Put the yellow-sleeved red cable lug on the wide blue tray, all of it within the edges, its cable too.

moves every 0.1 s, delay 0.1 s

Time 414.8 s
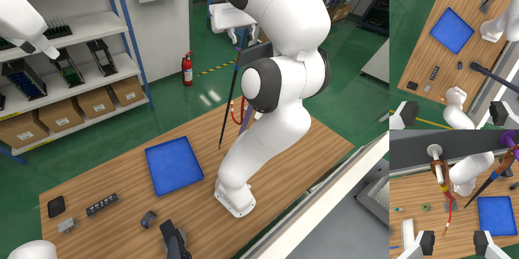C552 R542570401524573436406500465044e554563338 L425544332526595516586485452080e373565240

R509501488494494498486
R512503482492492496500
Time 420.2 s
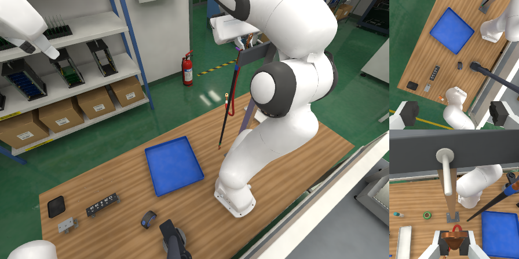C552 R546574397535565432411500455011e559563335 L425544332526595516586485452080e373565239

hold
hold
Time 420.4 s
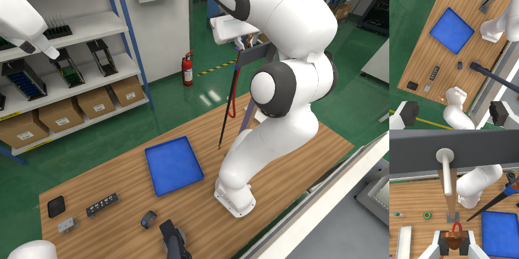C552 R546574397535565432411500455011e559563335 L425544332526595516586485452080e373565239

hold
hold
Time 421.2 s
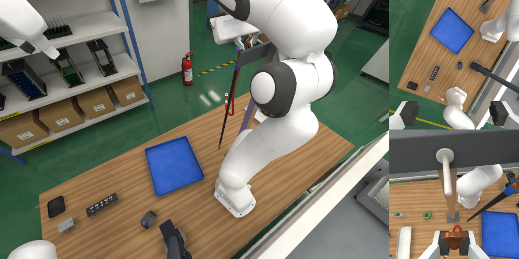C552 R546574397535565432411500455011e559563335 L425544332526595516586485452080e373565239

hold
hold
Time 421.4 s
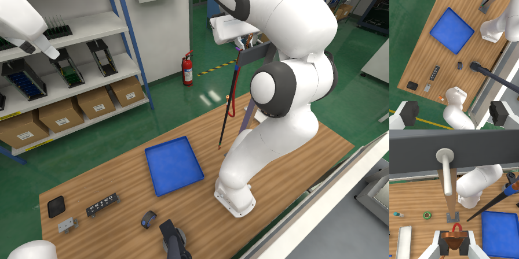C552 R546574397535565432411500455011e559563335 L425544332526595516586485452080e373565239

hold
hold
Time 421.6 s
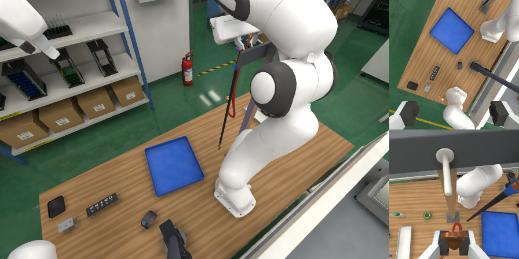C552 R546574397535565432411500455011e559563335 L425544332526595516586485452080e373565239

hold
hold
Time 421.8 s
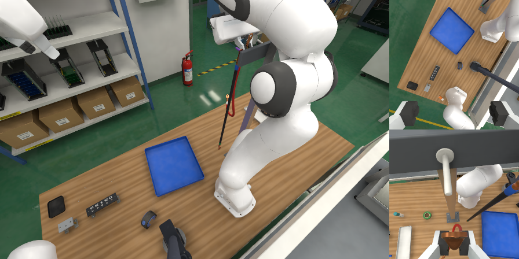C552 R546574397535565432411500455011e559563335 L425544332526595516586485452080e373565239

hold
hold
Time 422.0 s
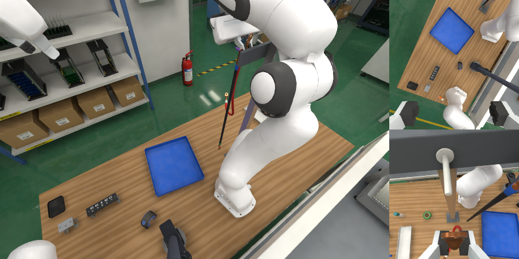C552 R546574397535565432411500455011e559563335 L425544332526595516586485452080e373565239

hold
hold
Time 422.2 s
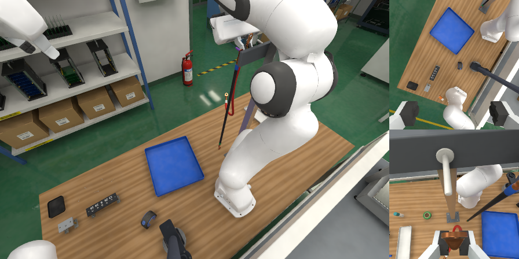C552 R546574397535565432411500455011e559563335 L425544332526595516586485452080e373565239

hold
hold
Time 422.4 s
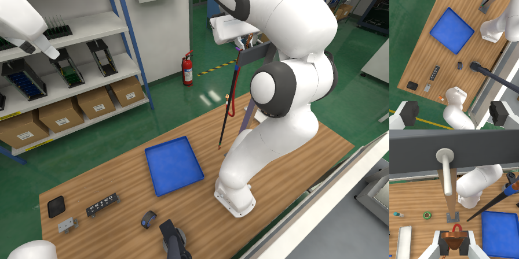C552 R546574397535565432411500455011e559563335 L425544332526595516586485452080e373565239

hold
hold
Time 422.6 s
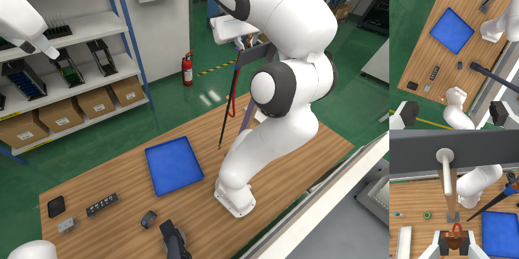C552 R546574397535565432411500455011e559563335 L425544332526595516586485452080e373565239

hold
hold
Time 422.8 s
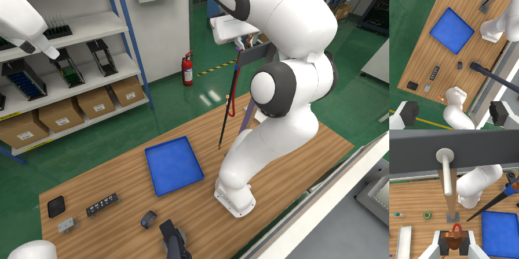C552 R546574397535565432411500455011e559563335 L425544332526595516586485452080e373565239

hold
hold
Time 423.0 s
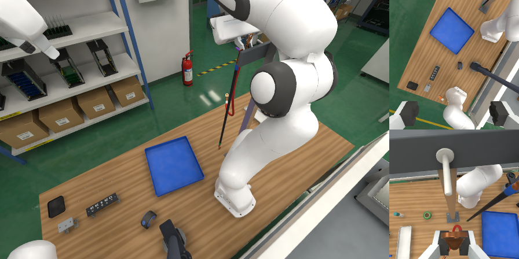C552 R546574397535565432411500455011e559563335 L425544332526595516586485452080e373565239

hold
hold
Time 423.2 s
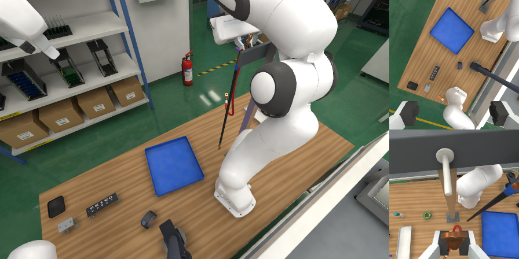C552 R546574397535565432411500455011e559563335 L425544332526595516586485452080e373565239

hold
hold
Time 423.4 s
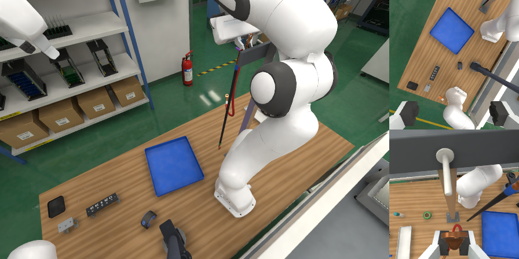C552 R546574397535565432411500455011e559563335 L425544332526595516586485452080e373565239

hold
hold
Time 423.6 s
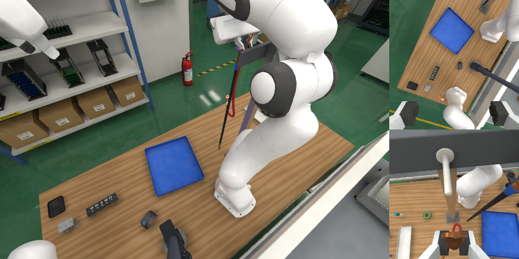C552 R546574397535565432411500455011e559563335 L425544332526595516586485452080e373565239

hold
hold
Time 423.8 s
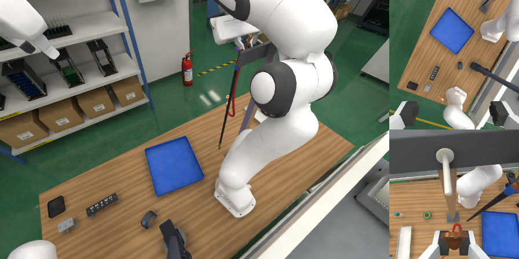C552 R546574397535565432411500455011e559563335 L425544332526595516586485452080e373565239

hold
hold
